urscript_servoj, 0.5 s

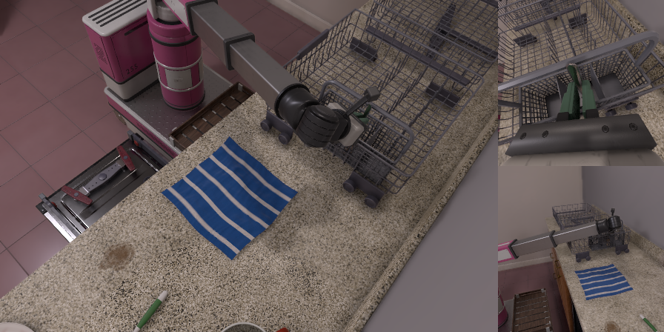R joints 23 106 269 257 62 -106 98, 921 -245 201, 19 84 -51, 98 -22 2, 9. Camera 1077 -877 906, -32 43 -85, 75 66 5
servoj([0.3979, 1.8444, 0.269, 0.257, 1.0791, -1.8526, 1.7059])
rq_move(231)

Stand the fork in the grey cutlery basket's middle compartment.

servoj([0.3979, 1.8434, 0.269, 0.257, 1.0706, -1.8545, 1.7054])
rq_move(142)
